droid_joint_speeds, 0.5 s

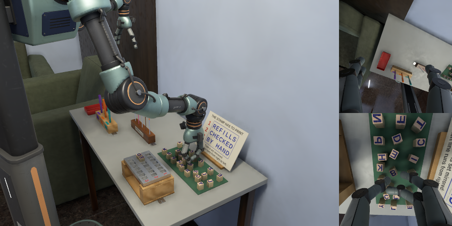R joints -5 24 76 25 -72 9, 370 -412 59, 0 0 -100, 97 -26 0, 5, tips 0 -19 146, 12 18 146, -12 -12 128. L joints 53 0 55 0 -108 90, 657 237 375, 0 0 -100, 0 -100 0, 126, tips 0 75 145, 12 -74 147, -12 -74 147. Torso joints 922. Base. Camera -433 -934 733, 70 56 -44, 62 -78 -1

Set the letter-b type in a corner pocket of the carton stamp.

[0.02, -0.01, -0.04, 0.00, 0.01, -0.02, 0.96, 0.000, 0.000, 0.000, 0.000, 0.000, 0.000, 0.000, 0.000, 0.000, 0.00, 0.00, -0.01, 0.00, 0.00, 0.00, 0.00, 0.000, 0.000, 0.000, 0.000, 0.000, 0.000, 0.000, 0.000, 0.000, 0.000, 0.000, 0.000, 0.000]
